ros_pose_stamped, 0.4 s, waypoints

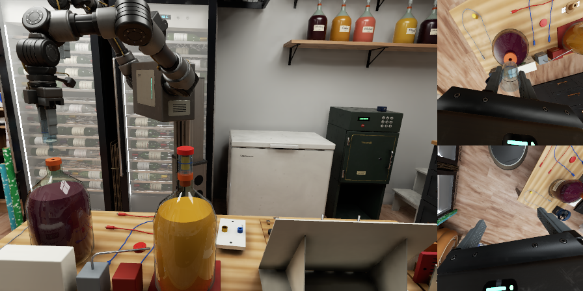R 451 -75 650, 0 0 -100, 0 100 0, 110. L 578 364 418, 0 0 -100, -30 95 -1, 35. Base. Camera 648 1230 572, -61 -76 -25, -78 62 3
right_pose: {position: {x: 0.4509, y: -0.0751, z: 0.6499}, orientation: {x: 0.000, y: -1.000, z: 0.000, w: 0.000}}
right_gripper: {position: 0.1100}
left_pose: {position: {x: 0.5780, y: 0.3644, z: 0.4182}, orientation: {x: -0.154, y: 0.988, z: -0.002, w: 0.001}}
left_gripper: {position: 0.0347}
base: {forward: 0.0000, left: 0.0000, turn_left: 0.000}

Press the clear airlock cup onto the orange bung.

right_pose: {position: {x: 0.4508, y: -0.0754, z: 0.6499}, orientation: {x: 0.000, y: -1.000, z: 0.000, w: 0.000}}
left_pose: {position: {x: 0.5765, y: 0.3644, z: 0.4123}, orientation: {x: -0.154, y: 0.988, z: -0.002, w: 0.001}}
left_gripper: {position: 0.0002}
base: {forward: -0.0001, left: 0.0000, turn_left: 0.000}
